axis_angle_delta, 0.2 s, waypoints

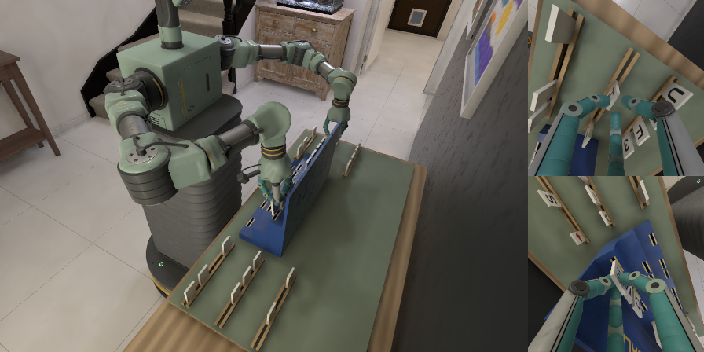R 491 -178 216, 13 0 -99, -49 87 -7, 2, tips 0 -7 146, 11 7 146, -6 3 146. L 495 388 87, 6 0 -100, 51 86 3, 20, tips 0 18 146, 16 -9 147, -16 -9 147. Base. Camera 704 -700 804, -33 67 -67, 88 48 4

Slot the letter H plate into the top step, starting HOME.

right position: 0.0 -0.1 -0.1; gripper: 0.0; thumb: 0.0 1.2 -0.7; index: -1.7 -1.0 -1.1; middle: 1.4 -0.8 -1.0
left position: 0.0 -0.1 0.0; gripper: 2.0; thumb: 0.0 0.0 0.0; index: 0.1 0.0 0.0; middle: 0.0 0.0 0.0
base: 0.0 0.0 0.0
